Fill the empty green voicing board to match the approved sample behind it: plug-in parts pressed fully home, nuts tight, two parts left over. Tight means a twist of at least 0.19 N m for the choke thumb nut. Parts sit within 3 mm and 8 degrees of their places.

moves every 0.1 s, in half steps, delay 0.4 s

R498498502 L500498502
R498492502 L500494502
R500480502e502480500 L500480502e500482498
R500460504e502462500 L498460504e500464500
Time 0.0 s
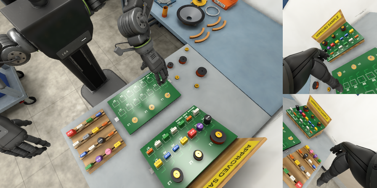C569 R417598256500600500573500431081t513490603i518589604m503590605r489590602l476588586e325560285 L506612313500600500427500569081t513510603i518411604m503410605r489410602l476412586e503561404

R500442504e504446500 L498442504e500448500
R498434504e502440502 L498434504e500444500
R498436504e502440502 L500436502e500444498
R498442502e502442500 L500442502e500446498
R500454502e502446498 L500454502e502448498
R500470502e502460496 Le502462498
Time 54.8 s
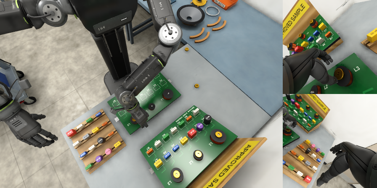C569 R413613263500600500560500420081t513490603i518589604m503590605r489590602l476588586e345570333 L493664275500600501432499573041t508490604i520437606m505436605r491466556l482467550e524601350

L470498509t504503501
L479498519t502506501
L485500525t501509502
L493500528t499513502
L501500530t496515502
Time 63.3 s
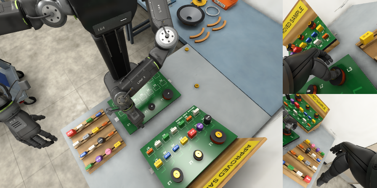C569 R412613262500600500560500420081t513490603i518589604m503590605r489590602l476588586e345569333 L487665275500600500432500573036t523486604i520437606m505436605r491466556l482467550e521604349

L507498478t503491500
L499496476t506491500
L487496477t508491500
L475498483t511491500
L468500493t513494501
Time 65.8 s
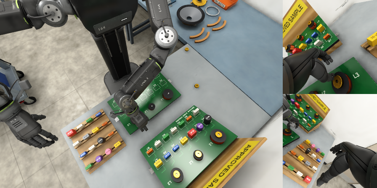C569 R413613262500600500560500420081t513490603i518589604m503590605r489590602l476588586e345570333 L491665271500600501432499573028t506477603i520437606m505436605r491466556l482467550e520604349

L495500530t505521504
L487500535t502527504e514492501
L478500537t499531504e506484498
L475502533t495537504e500486496
L477500529t492544504
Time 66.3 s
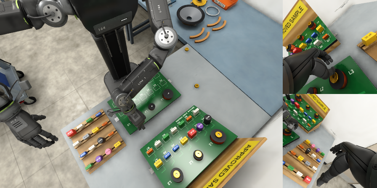C569 R413613262500600500560500420081t513490603i518589604m503590605r489590602l476588586e345569333 L489665274500600500432500573017t517466601i520437606m505436605r491466556l482467550e520604349

Lt490551504
Lt488556503
Lt486556503
Lt485557502
Lt483556502
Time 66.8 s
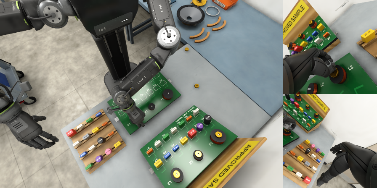C569 R414614261500600500560500420081t513490603i518589604m503590605r489590602l476588586e345569333 L488665276500600500431500572010t523459597i520437606m505436605r491466556l482467550e522602349

Lt482554501
Lt479551499
Lt494497499
Lt503478502
Lt505475503
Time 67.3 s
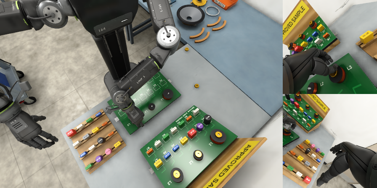C569 R413613262500600500560500420081t513490603i518589604m503590605r489590602l476588586e344568334 L486664277500600500431500573034t522483606i520437606m505436605r491466556l482467550e522601349

hold
Lt502493500
Lt501502500i500502500m500501500
L500496502498500500500t500498500i500508500m500506500
L498496502t500492500i500512500m500512500
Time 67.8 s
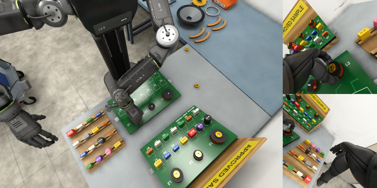C569 R413614262500600500560500420081t513490603i518589604m503590605r489590602l476588586e345570333 L486665278500600501432499573040t511489605i520437606m505436605r491466556l482467550e522602349

Lt500488500i500506500m500511500
L498496502t500488500i500505500m500505500
Lt500499499i499504499m500501499
L498496504498502500500t501491497i498509497m500506497r500500499l500500499
Lt502481493i498514495m499512495r500500497l501500498
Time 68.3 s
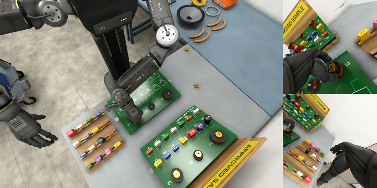C569 R413613262500600500560500420081t513490603i518589604m503590605r489590602l476588586e345570333 L485665279500600500432500573030t512485605i520443606m505441605r491466556l482467550e522602349

L498498504500504500500t502478492i498515495m499513495
L498496504500512500500t503476491i498516494m500513494l501500498
L498496504500526500500t503474489i497517493m500514493r500500498l501500498e520510509
L498496504500538500500t502474489r500500498e531518515
L498496504500544502500r500500498l500500498
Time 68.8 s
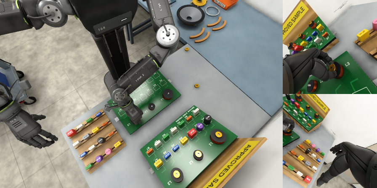C569 R413613262500600500560500420081t513490603i518589604m503590605r489590602l476588586e345570333 L485665278500600499432500574018t513477604i520446606m505446605r491466554l482467549e522602349

L500496504498548500500r500500498l500500498
L500496504498548500500
L500496504498550500500t499475489r500500498l500500498
L500496504500550500500
L500496504500548500500e531504515
